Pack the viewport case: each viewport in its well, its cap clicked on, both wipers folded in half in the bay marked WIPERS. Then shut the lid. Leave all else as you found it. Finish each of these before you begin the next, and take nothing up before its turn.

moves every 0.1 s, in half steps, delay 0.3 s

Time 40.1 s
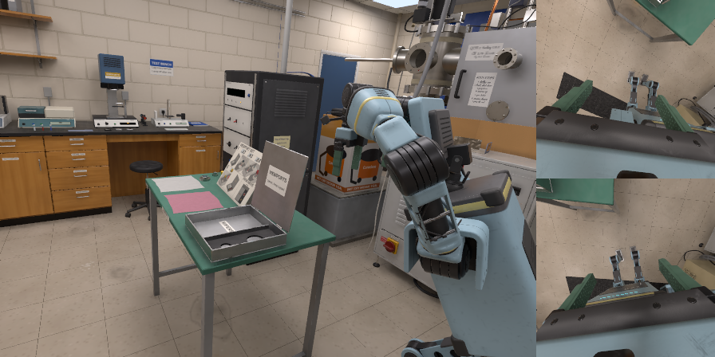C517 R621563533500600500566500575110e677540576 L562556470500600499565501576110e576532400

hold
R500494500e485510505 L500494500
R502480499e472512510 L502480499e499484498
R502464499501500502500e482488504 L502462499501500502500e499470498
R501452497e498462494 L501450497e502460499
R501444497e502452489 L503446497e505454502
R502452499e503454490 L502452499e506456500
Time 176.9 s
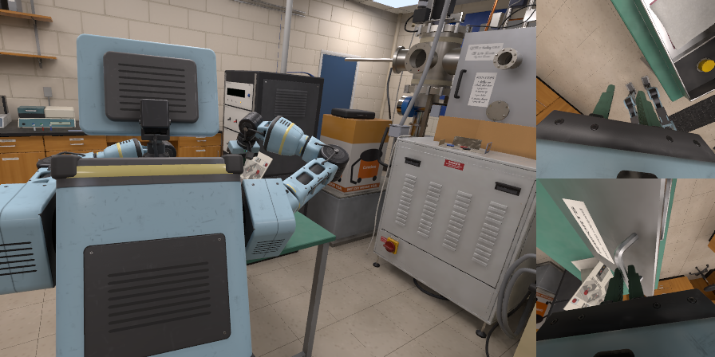C517 R470586539478590538414501449010e553555494 L412616510500600500596500471038e350573468

R444588473e462510530
R450594477e462514530
R455600482e458522532
R466596487
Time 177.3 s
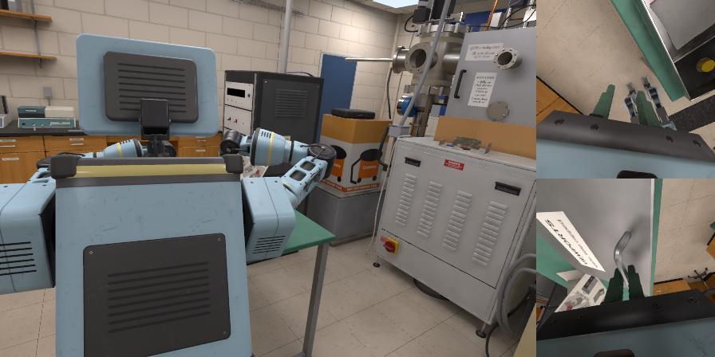C517 R456604531478590538414501448010e545557501 L412616510500600500596500471038e350573468

R474588492
R484572497
R490554501
R495538504
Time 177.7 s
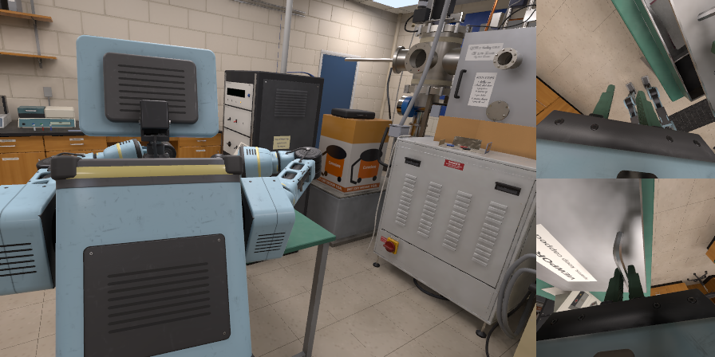C517 R448625526478590537414500448010e537563508 L412616510500600501596500471038e350574468

R498530505
R500520506
R501510508
hold
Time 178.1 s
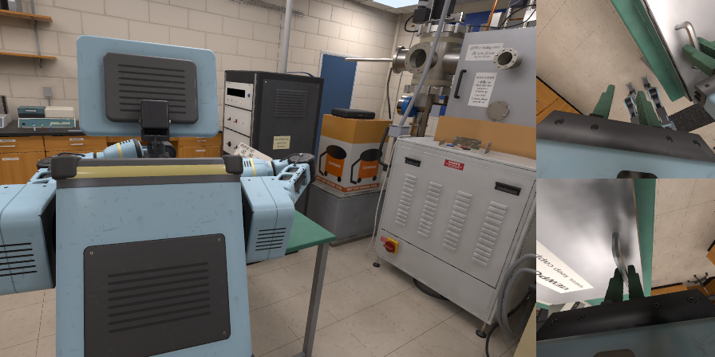C517 R446634525477590537414500448010e534568510 L412616510500600500596500471038e350574468

hold
hold
R503504508500500500524
hold
hold
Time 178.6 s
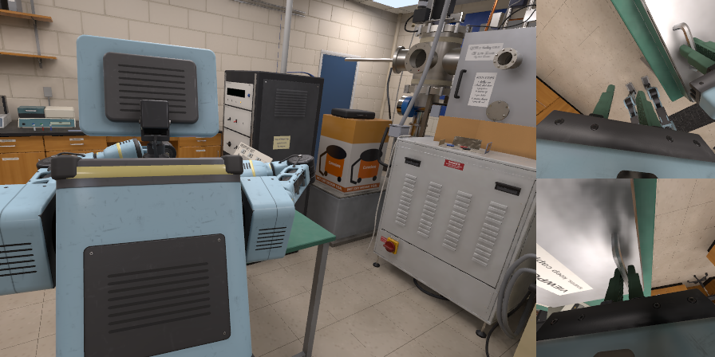C517 R446635525477590537415500448010e534568510 L412616510500600500596500471038e350574468

hold
R501492497
R505476490e504478494
R511456482e511470490
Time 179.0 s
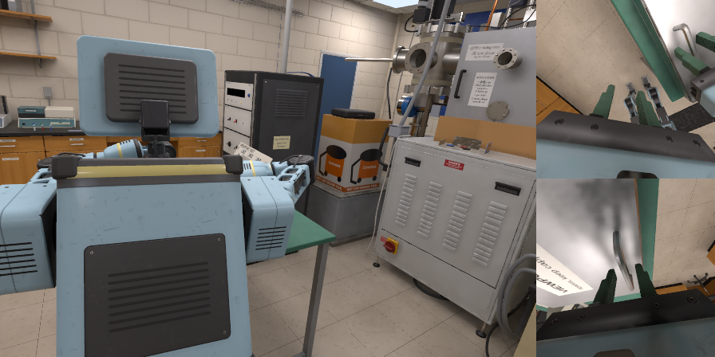C517 R446635526477590537415500448034e534569510 L412616511500600500596500471038e350574468

R517438475
R519432470
R517428471
R516438473
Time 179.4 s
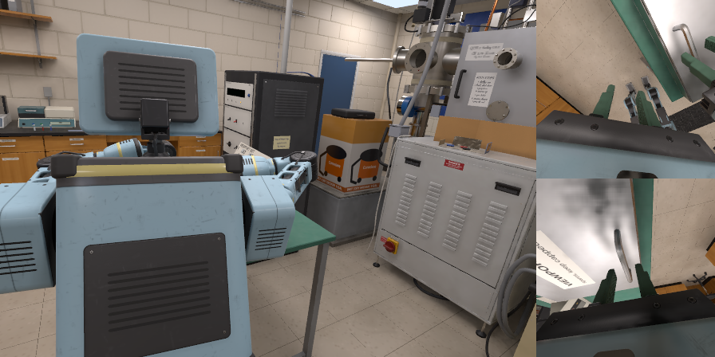C517 R448626522477590537415500448034e537564508 L412616511500600500596500471038e350574468

R512450479
R508468487e509478489
R504488494
hold
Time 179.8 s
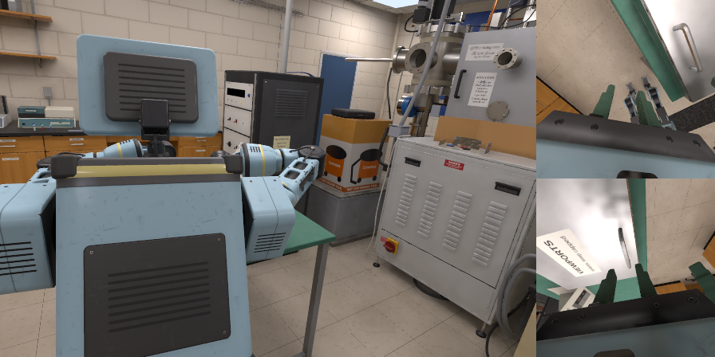C517 R452612516477590537415500448034e541558504 L412616511500600500596500471038e350573468

hold
hold
hold
hold
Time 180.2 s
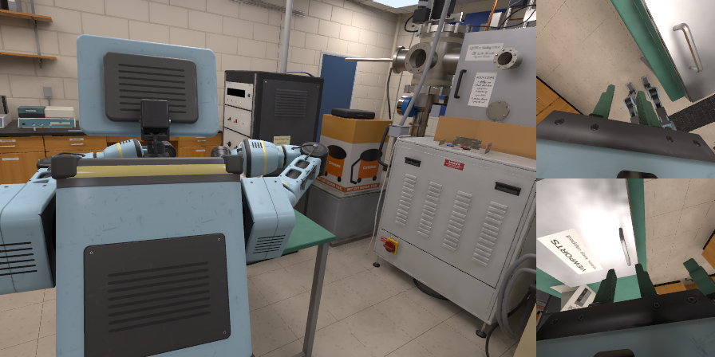C517 R452611515477590537414500448034e542556503 L412616511500600500596500471038e350574468

hold
hold
hold
hold
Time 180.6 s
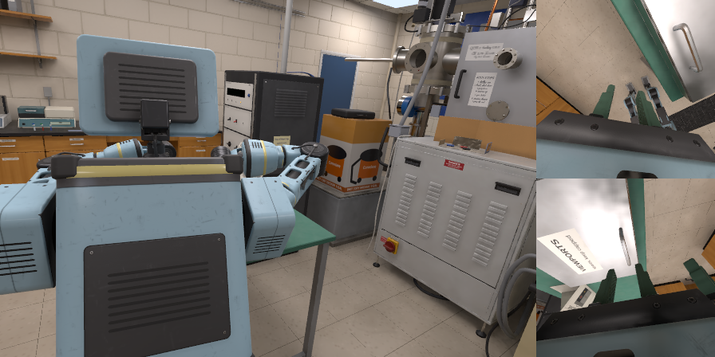C517 R452611515477590537414500448034e542556503 L412616511500600500596500471038e350574468

hold
hold
hold
hold
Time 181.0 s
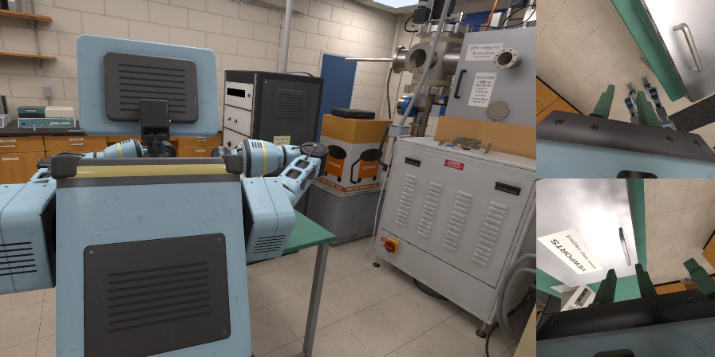C517 R452611515477590537414500448034e542556503 L412616511500600500596500471038e350574468

done
